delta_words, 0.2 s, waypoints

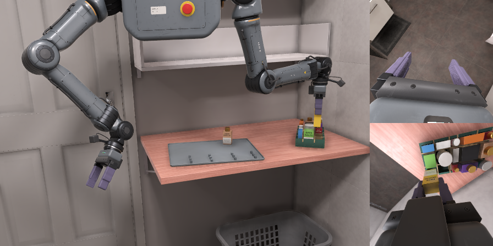R 592 365 1505, -1 100 0, 35 0 94, 36. L -321 484 1063, -37 74 -56, -62 26 74, 94. Base. Camera 536, -1 25 97, 100 4 0

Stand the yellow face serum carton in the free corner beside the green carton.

R right 10 down 8 near 2 tipaway 0 close 1 L left 1 tipaway 0 B500500500
